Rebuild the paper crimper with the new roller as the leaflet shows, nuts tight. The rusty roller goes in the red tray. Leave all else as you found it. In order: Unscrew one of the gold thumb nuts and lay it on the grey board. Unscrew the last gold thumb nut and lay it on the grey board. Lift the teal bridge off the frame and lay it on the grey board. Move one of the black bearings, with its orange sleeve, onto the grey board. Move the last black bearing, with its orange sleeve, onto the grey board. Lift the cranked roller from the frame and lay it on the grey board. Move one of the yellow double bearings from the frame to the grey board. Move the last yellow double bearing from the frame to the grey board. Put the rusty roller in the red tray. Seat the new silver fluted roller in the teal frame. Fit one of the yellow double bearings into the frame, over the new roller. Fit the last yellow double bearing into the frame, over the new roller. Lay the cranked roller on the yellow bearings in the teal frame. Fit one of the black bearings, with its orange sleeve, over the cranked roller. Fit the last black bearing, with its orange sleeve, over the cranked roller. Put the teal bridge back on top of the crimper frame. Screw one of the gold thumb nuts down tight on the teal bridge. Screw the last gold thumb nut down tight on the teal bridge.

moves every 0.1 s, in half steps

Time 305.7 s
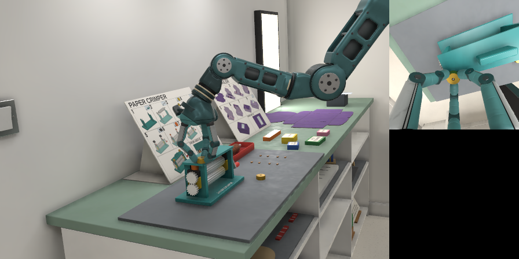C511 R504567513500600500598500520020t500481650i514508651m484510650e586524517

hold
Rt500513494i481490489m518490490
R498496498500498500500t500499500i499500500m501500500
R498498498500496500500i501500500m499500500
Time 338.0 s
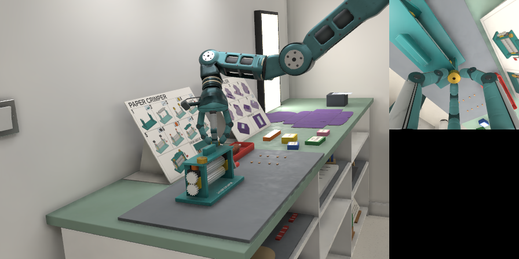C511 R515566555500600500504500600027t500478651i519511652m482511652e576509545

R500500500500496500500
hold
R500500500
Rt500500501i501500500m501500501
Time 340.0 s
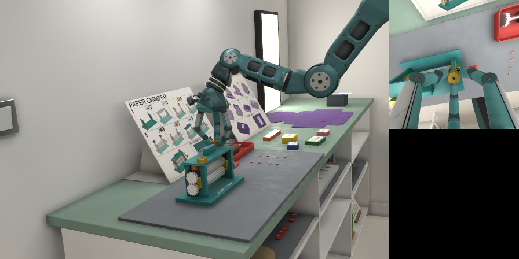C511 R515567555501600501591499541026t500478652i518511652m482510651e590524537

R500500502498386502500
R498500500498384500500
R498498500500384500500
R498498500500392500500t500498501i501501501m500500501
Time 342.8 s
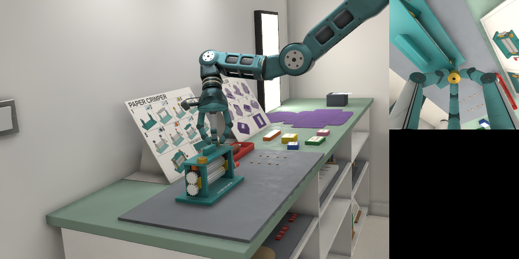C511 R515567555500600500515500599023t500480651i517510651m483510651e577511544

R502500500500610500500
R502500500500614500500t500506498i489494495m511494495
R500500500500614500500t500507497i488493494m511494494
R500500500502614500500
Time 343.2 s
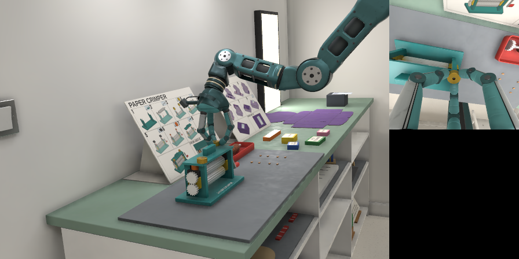C511 R515567555501600500574499567023t500480651i517510651m484509651e588522539

R500498500502614502500
R500498500502606502500t500505498i491495496m508495496
R500498500500570502500t500502499i497498499m503498499
R500498500500522500500t500499500i501500500m499500500
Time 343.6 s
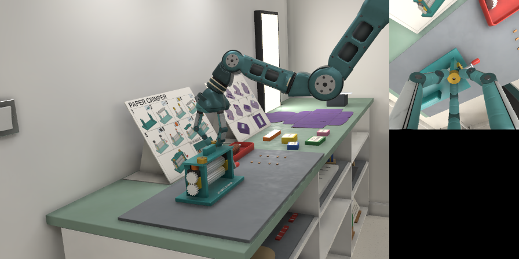C511 R515567555500600500600500494023t500480651i517510652m483510652e593527533

R500500500500460500500
R502500500500414500500t500499500
R502500500500390500500
R500500500500384500500
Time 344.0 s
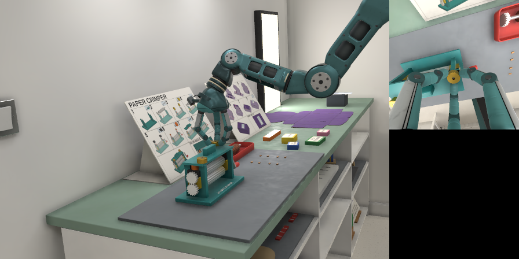C511 R515567555500600501592499540026t500477651i518510652m482510652e590524537

R500500500500384500500
R498500500498384500500
R498498500498384500500t500502500
R500498500498392500500t500502499
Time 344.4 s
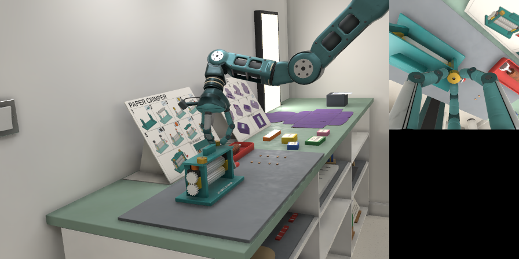C511 R515567555500600501533499595026t500478651i518511652m482510651e580514543

R500498498498430500500t500501500
hold
R500500500500496500500
Rt500500499
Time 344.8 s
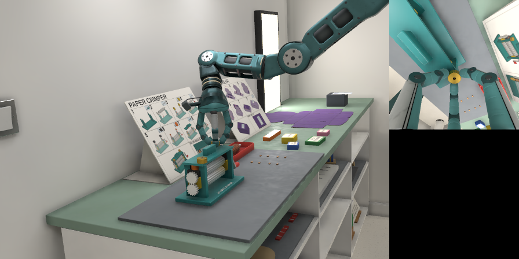C511 R515567555500600500502500600026t500478651i519511652m482510652e576508545

hold
Rt500501501i501501501m501500501
R500500500500502500500t500499501i499499500m501500500
R500500500500510500500t500502500i494497498m505497498
R500500500500548500500
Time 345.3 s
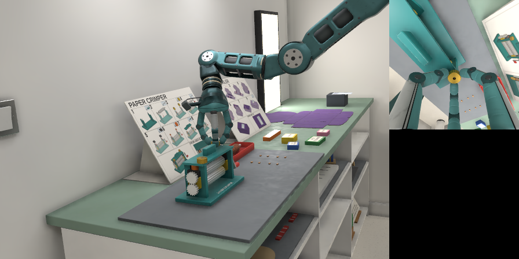C511 R515567555500600500505500600026t500478652i518511652m483510652e576509545

R500500500502588500500t500504499m506497498
R500500500500608500500i495497498
R500500498500612500500t500505498i494497497m507496497
R500500498500614500500t500506498i493496497m509495496
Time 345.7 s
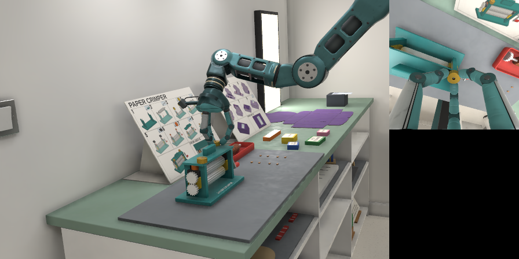C511 R515567555501600500567499574024t500479652i517510651m483510652e586519541

R500500498502612500500t500507497i491495496m510494495
R500500500502612500500t500508497i490494495m511493494
R500500500502606502500t500506497i492495496m509495495
R500500500500570502500t500502499i498499499m503498499
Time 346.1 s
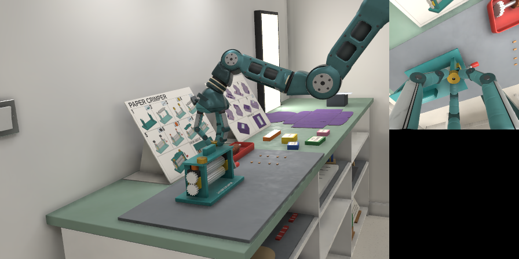C511 R515567555501600500600499504022t500480651i516509651m483510652e592526533

R500498500500522502500t500499500i501501500m499500500
R500500500500462500500t500498500i502501500m499501500
R500500500500414498500
R500500500500390498500
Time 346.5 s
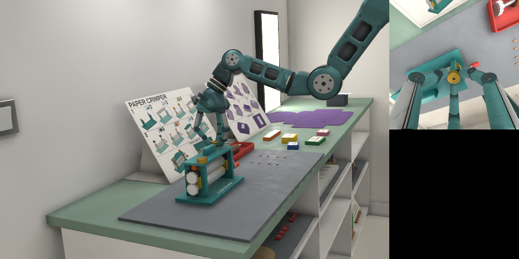C511 R515567555501600500598499521027t500477652i518511652m482510652e591525535

R500498500500384500500
R500500500498384502500t500501500
R500500500498384500500
R498500502498384500500
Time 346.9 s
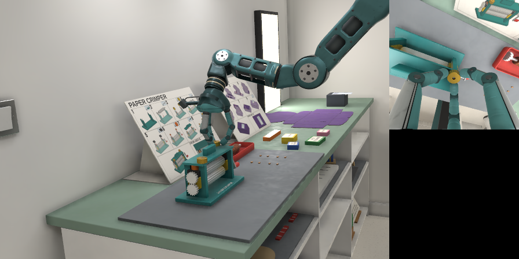C511 R515567555500600501560499580027t500478652i519511652m482510652e583517542

R498498500498392500500t500498501i502501501m501499501
R500498498498432500500t500502500i497498499m503498499
R500498498500484500500t500507498i492495497m509495496
R500500500500544500500t500511496i486492494m513492493
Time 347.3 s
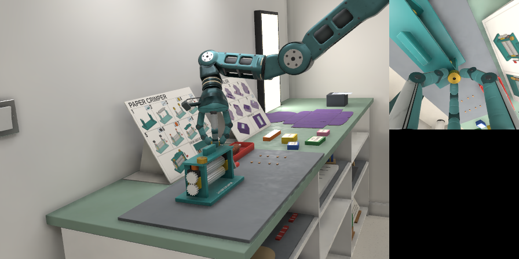C511 R515567555500600500505500600025t500479652i518511652m483510652e576509545

R500500500500586500500
R500500500500610500500
R500500500500614500500i489494494
R500500500500614500500
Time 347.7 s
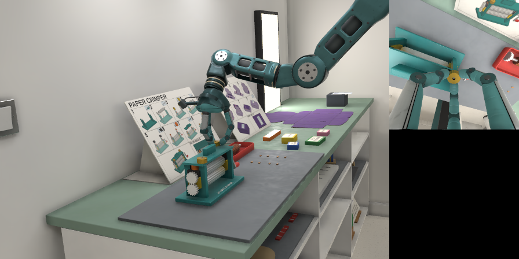C511 R515567555501600500567499574022t500480652i517510651m484509651e586520541

R500500500502614500500
R500500500502612500500
R500498500502606502500t500506497i492495496m509495496
R500498500500570502500t500502499i497498499m503498499
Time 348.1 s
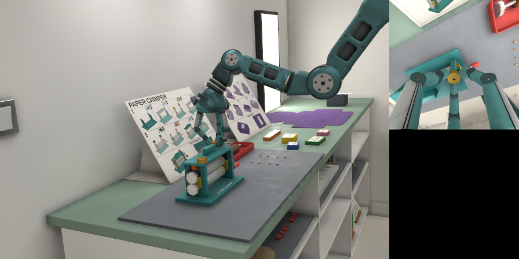C511 R515567555501600500600499504022t500480651i517510651m484509651e592526533

R500498500500522500500t500499500i501500500m499500500
R500500500500460498500t500499500m499501500
R502500500500414500500t500499500i501500500
R502500500500390500500t500499500
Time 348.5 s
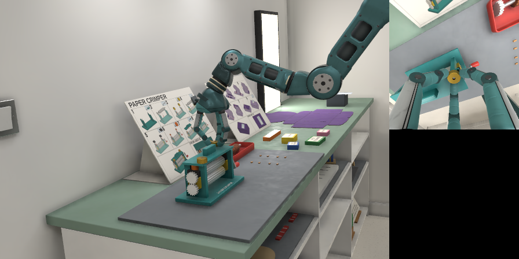C511 R515567555501600500599499512026t500478652i518511652m482510652e591525535

R500500500500384500500
R500500500498384500500
R498500500498386500500
R498500502498386500500
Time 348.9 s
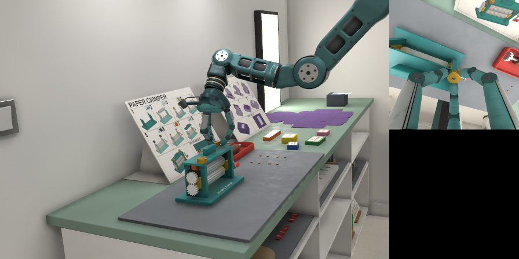C511 R515567555500600501551499586027t500477652i519511652m482510652e583517542

R500498500498392500500t500498501i499499501m501500501
R500498498498432500500t500501500i497499499m503498499
R500498498500482500500t500506498i492495497m508495497
R500500500500542500500t500511496i487493493m513493493
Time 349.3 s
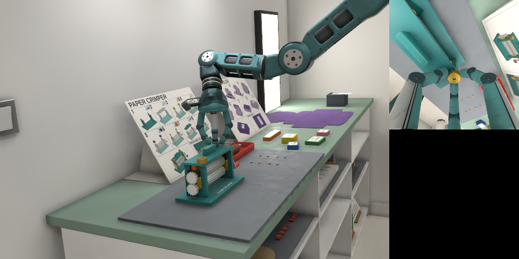C511 R515567555500600500505500600025t500478652i518510652m483510652e576509545

R500500500500588500500
R500500500500610500500m512493493
R500500500500614500500
R500498500502614500500m512493494
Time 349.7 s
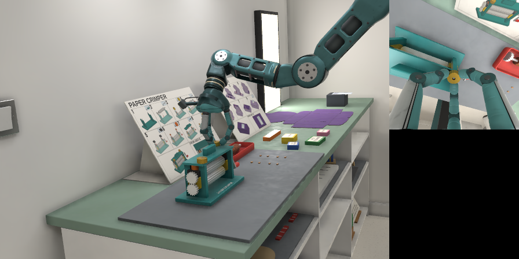C511 R515567555501600500567499574022t500480651i517510651m484509651e585519541

R500498500502614500500
R500498500502614502500
R500498500502606502500t500506497i492496496m509495495
R500498500500568502500t500502499i497498499m503498499
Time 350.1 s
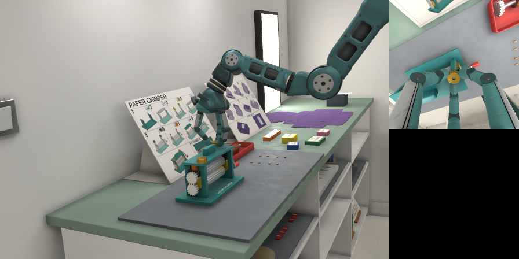C511 R515567555500600500600500504023t500480651i517510651m484510652e592526533

R500498500500522500500t500499500i501500500m499500500
R500500500500462500500t500498500
R500500500500414498500i501500500
R502500500500390500500
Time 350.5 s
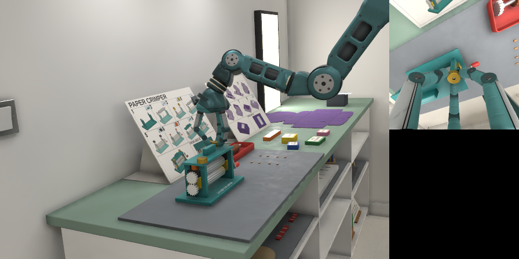C511 R515567555500600500599500511026t500478652i518510652m482510652e591525535

R500500500500384500500
R500500500498384500500i500500499m500500499
R498500500498384500500
R498500500498384500500
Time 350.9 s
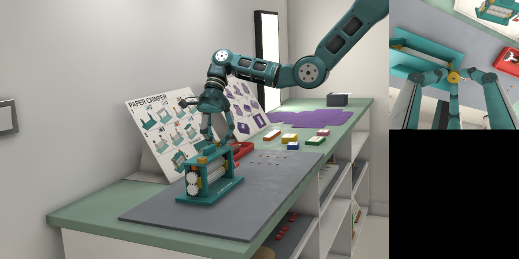C511 R515567555500600501551499586027t500477651i519511651m482510651e583517542

R500498500498392500500t500501500
R500498498498430500500
hold
R500500498500496500500
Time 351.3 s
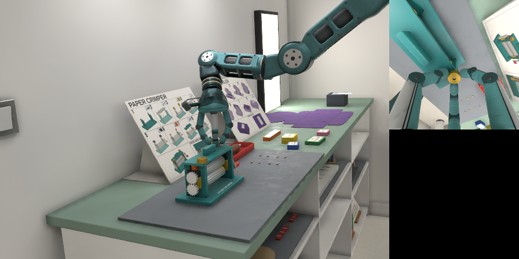C511 R515567555500600500502500600027t500478651i519511651m482510651e576508545

Ri499499500
Rt500500501i502501501m500500501
R500500500500502500500i500500501
R500500500500510500500t500503499i495497498m504497498
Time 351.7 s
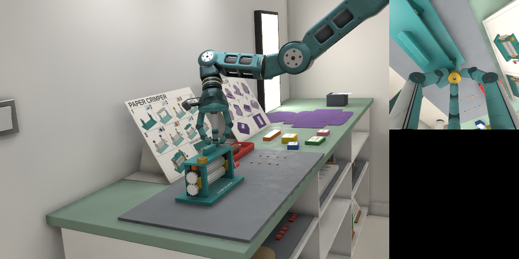C511 R515567555500600500502500600028t500478652i520512652m482511652e576508545

R500502502500548500500t500509496i489493495m511494495
R500502502500588500500t500510496i487492494m513493494
R502500500500608500500
R500498500502612500500
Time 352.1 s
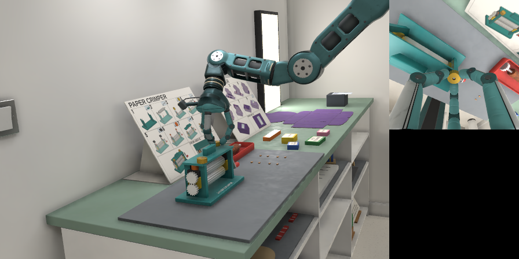C511 R515567555500600500551500586022t500480651i517510651m484509651e583517542

R500500500502614500500i490494495
R500500500500614500500t500509496
R500500500500614502500
R500500500502606502500t500507497i492495496m508495496
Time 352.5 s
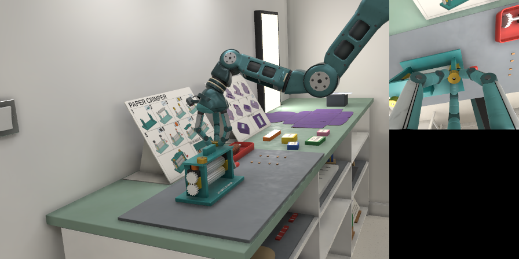C511 R515567555501600500595499532022t500480651i517510651m484509651e591525535

R500498500502570500500t500502499i497498499m503498499
R500498500500522500500t500499500i501500500m499500500
R500500500500462500500t500499500i501501500m499501500
R502500500500414500500t500499500
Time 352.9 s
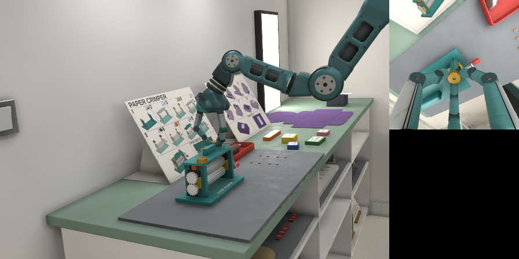C511 R515567555500600500600500503026t500479652i519511652m482510652e592526533

R502500500500390500500
R500500502500384500500
R500500500498384500500
R498500500498384500500
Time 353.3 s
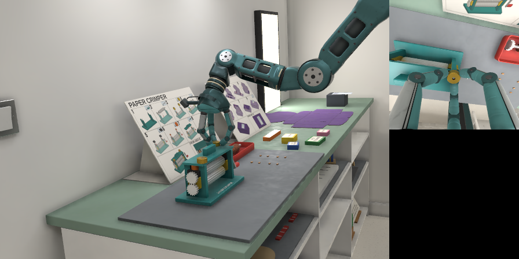C511 R515567555500600501568499574027t500478652i519511651m482510652e586520540

R498498500498386500500
R500498500498392500500t500499501i500500501m501500501
R500498500498430500500t500501500i499500500m501499500
R500500498500482500500t500505498i494496497m506496497
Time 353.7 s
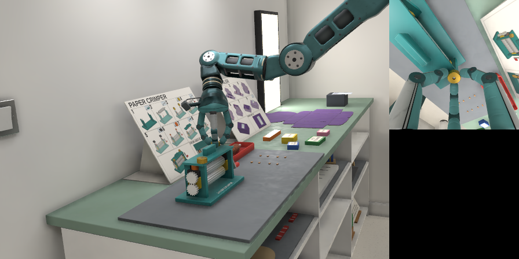C511 R515567555500600500504500600027t500477652i519511652m482510652e576509545

R500500500502542500500t500509496i489494495m511493494
R500500500500588500500m510494495
R500498500500610500500t500504498i494496497m507496496
R500498500500614500500t500505498i493496497m509495496
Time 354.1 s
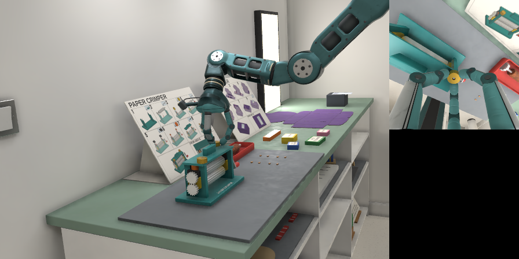C511 R515567555501600500551499586023t500480651i517510651m483510651e583517542

R500498500500614500500t500507497i492495496m510494495
R500498500500614502500t500508497i490494495m511493494
R500498500502614502500
R500498498502606500500t500506498i493496497m509495496
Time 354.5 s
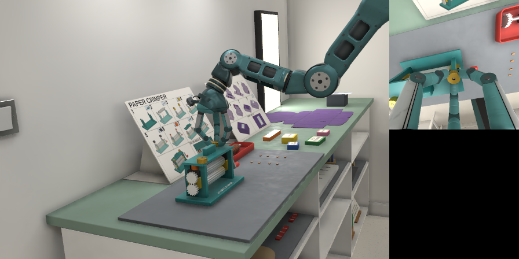C511 R515567555501600500597499523023t500480651i517510651m483510651e591525535

R500498500500570500500t500502499i498499499m503498499
R500498500500522500500t500499500i501500500m499500500
R500500500500462500500
R502500500500414500500
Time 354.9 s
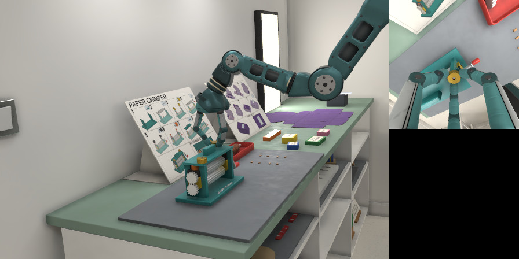C511 R515567555500600500600500502026t500478652i518510651m482510652e592526533

R502500500500388500500
R500500500500384500500
R498500500498384500500
R500500500498384500500
